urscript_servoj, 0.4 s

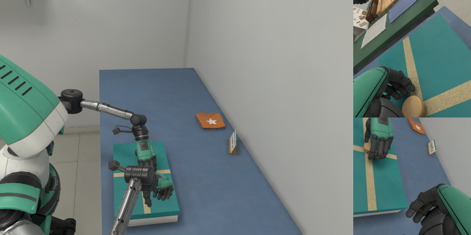R joints 107 59 -82 125 90 -64 18, 442 -81 215, 1 0 -100, 64 77 1, 28, tips 15 25 124, 21 68 125, 4 68 125, -12 68 122, -27 70 110. L joints 71 74 -67 112 111 -62 -55, 445 213 81, 4 -3 -100, -13 99 -3, 69, tips 15 -2 124, 21 -87 125, 4 -87 125, -12 -87 122, -27 -89 109. Torso joints 209. Base. Camera 310 -812 990, 22 83 -52, 98 -21 7
servoj([1.8622, 1.0301, -1.4306, 2.1753, 1.5655, -1.1125, 0.3209]) # right
rq_move(181) # right
set_thumb([0.015, 0.025, 0.124]) # right
set_index([0.021, 0.068, 0.125]) # right
set_middle([0.004, 0.068, 0.125]) # right
set_ring([-0.012, 0.068, 0.122]) # right
set_little([-0.027, 0.070, 0.110]) # right
servoj([1.2435, 1.2909, -1.1664, 1.9476, 1.9389, -1.0844, -0.9539]) # left
rq_move(71) # left
set_thumb([0.015, -0.002, 0.124]) # left
set_index([0.021, -0.087, 0.125]) # left
set_middle([0.004, -0.087, 0.125]) # left
set_ring([-0.012, -0.087, 0.122]) # left
set_little([-0.027, -0.089, 0.109]) # left
set_torso([0.209])
set_base([0.000, 0.000, 0.0000])

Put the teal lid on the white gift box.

rq_move(182) # right
set_index([0.021, 0.069, 0.125]) # right
set_little([-0.027, 0.070, 0.109]) # right
servoj([1.2948, 1.2998, -1.1128, 1.9603, 1.9751, -1.1580, -0.9039]) # left
rq_move(0) # left
set_thumb([0.015, 0.013, 0.123]) # left
set_index([0.021, -0.104, 0.125]) # left
set_middle([0.004, -0.105, 0.125]) # left
set_ring([-0.012, -0.107, 0.122]) # left
set_little([-0.028, -0.104, 0.102]) # left
set_base([0.000, 0.000, -0.0002])
